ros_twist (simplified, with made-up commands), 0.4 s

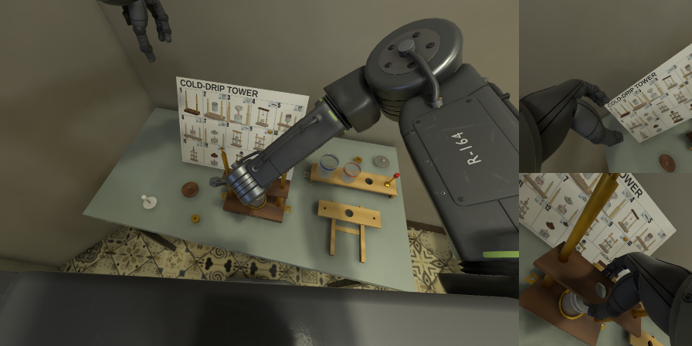R 418 32 148, 1 1 -100, 98 -18 1, 56, tips 12 5 104, 20 73 105, 5 73 105, -9 36 47, -18 35 43. L 520 214 468, 0 0 -100, -100 7 0, 54, tips 13 -5 104, 20 -71 106, 5 -73 105, -8 -34 55, -18 -33 50. Base. Head 3 59. Camera 122 5 680, 52 3 -85, 5 -100 0

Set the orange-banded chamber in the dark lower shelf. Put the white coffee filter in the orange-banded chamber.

right_twist: {linear: {x: 0.005, y: -0.002, z: 0.050}, angular: {x: 0.00, y: 0.00, z: 0.02}}
right_gripper: {position: 0.078}
right_thumb: {thumb_x: 0.000, thumb_y: -0.027, thumb_z: 0.000}
right_index: {index_x: 0.000, index_y: 0.024, index_z: 0.000}
right_middle: {middle_x: 0.000, middle_y: 0.026, middle_z: 0.000}
right_ring: {ring_x: 0.001, ring_y: -0.002, ring_z: 0.017}
right_little: {little_x: -0.001, little_y: -0.003, little_z: 0.014}
left_twist: {linear: {x: -0.072, y: 0.103, z: -0.203}, angular: {x: -0.01, y: -0.01, z: -0.47}}
left_gripper: {position: 0.035}
left_thumb: {thumb_x: 0.000, thumb_y: -0.011, thumb_z: 0.000}
left_index: {index_x: 0.000, index_y: 0.012, index_z: 0.000}
left_middle: {middle_x: 0.000, middle_y: 0.018, middle_z: 0.000}
left_ring: {ring_x: 0.000, ring_y: 0.000, ring_z: 0.000}
left_little: {little_x: 0.000, little_y: 0.000, little_z: 0.000}
cmd_vel: {linear: {x: 0.000, y: 0.000}, angular: {z: 0.000}}
head: {pan: 0.00, tilt: 0.00}
